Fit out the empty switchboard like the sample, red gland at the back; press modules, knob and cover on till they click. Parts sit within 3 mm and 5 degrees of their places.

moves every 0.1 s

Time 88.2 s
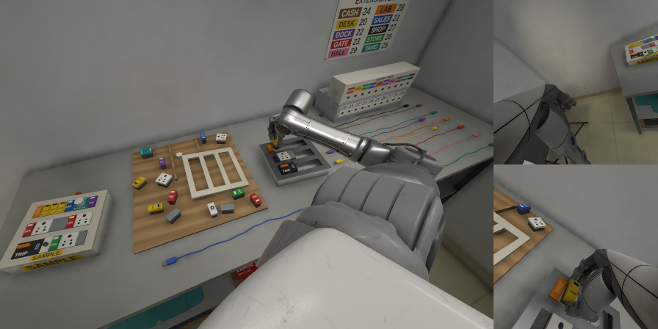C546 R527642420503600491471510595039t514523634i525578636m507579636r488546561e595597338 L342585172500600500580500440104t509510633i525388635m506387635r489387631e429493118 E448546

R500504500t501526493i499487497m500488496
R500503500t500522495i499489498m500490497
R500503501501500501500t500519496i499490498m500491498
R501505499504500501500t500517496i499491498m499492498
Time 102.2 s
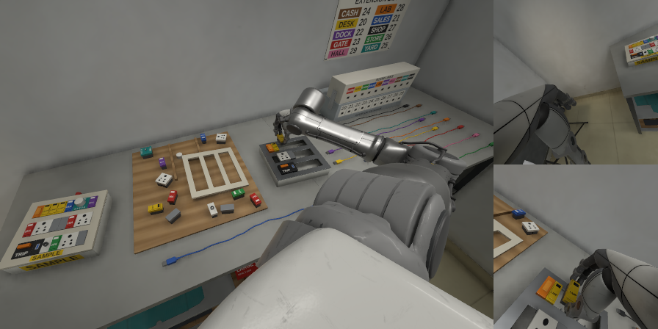C546 R532637422500600500470500595040t514521634i526577636m507578635r489547560e601592333 L342585172500600500580500440104t509510633i525388635m506387635r489387631e429493118 E448546

hold
hold
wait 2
R500499498
hold
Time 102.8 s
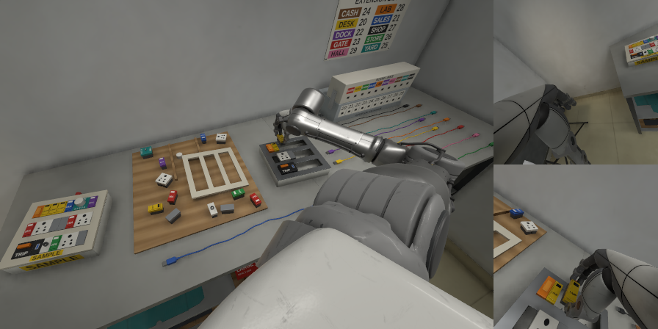C546 R532637422500600500470500596040t514521634i526577636m507578635r489547560e601592333 L342585172500600500580500440104t509510633i525388635m506387635r489387631e429493118 E448546

hold
R500499499
hold
R500501500t502514497i499492498m499494498
R500506501497500498500t502517497i498491498m499493498
R500511502493501497500t502517497
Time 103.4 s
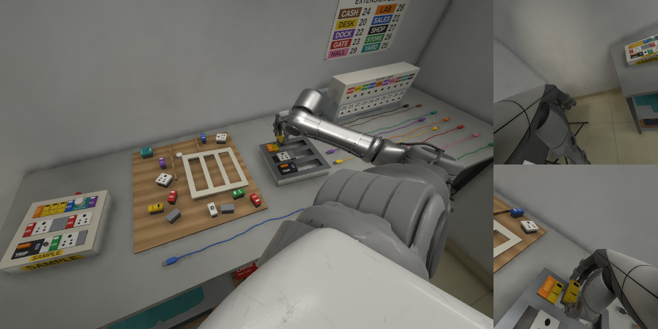C546 R532638422501600499470502596040t514521634i526577636m507578635r489547560e600592334 L342585172500600500580500440104t509510633i525388635m506387635r489387631e429493118 E448546

R499512502493501498500t502520496i499489498m500491497
R500511501494501499500t502521496
R500507500497500499500t502520495
R500504500t502520496
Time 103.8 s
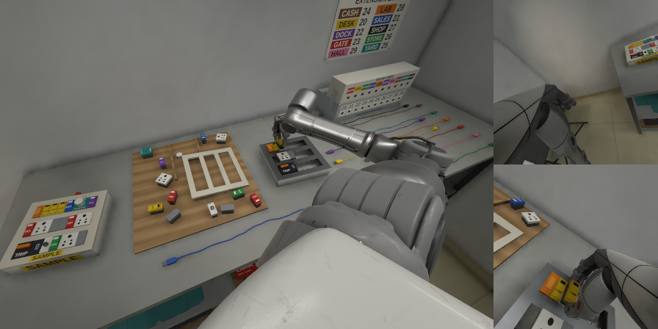C546 R532643422503599490472511595040t514521634i526577636m507577635r489547560e598591338 L342585172500600500580500440104t509510633i525388635m506387635r489387631e429493118 E448546

R500503500t502518496i498490497m499492497
R500503501501500500500t502517497m499492498
R501504499504500501500t502517497i499491498m499493498
R501506496507500502500t502521496i499489498m500491498
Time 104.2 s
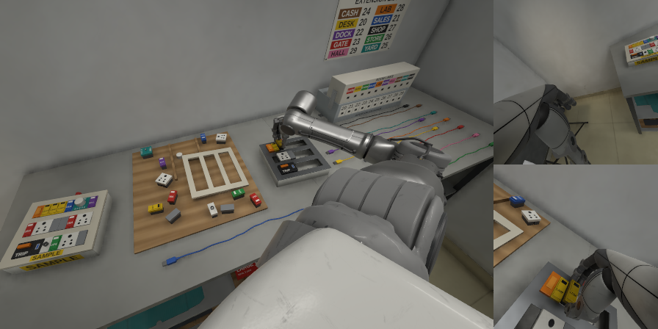C546 R531645423503600492471509595040t514520634i525576635m507577635r489547560e598593337 L342585172500600500580500440104t509510633i525388635m506387635r489387631e429493118 E448546

R502507496508500503500t503524494i499489498m500491497
R502507496506500502500t503524494
R501507497t502522495
Rt502521495
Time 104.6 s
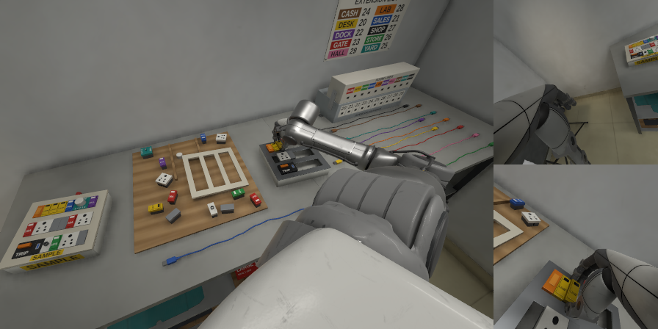C546 R532647422501600500471500596039t514522634i526577636m507578635r489547560e599598333 L342585172500600500580500440104t509510633i525388635m506387635r489387631e429493118 E448546

Rt502520496
Rt502520496
R501501499t501515497i499492498m500493498
R501500498t500505499i500497499m500498499
R502499497t500499500i500501500m500501500
